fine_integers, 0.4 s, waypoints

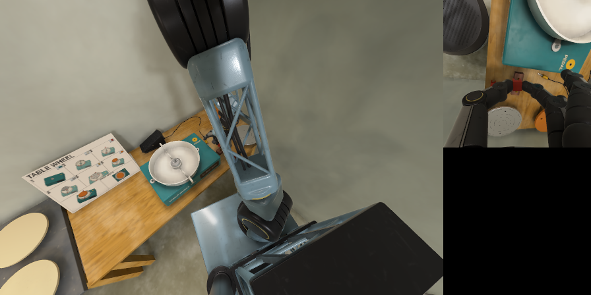R 512 -34 909, 17 12 -98, 86 46 20, 12, tips 0 -19 175, 30 95 176, 0 17 177, -30 99 175. Camera 7 175 1627, 54 -23 -81, -40 -92 0
51203,-3380,90922,15576,26141,2875,1229,0,-1862,17500,3034,9486,17606,0,1696,17710,-3034,9935,17488

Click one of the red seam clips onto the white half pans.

53308,857,95298,11362,27647,2358,0,0,300,16490,3034,9490,17600,0,-1660,15975,-3034,9915,17500
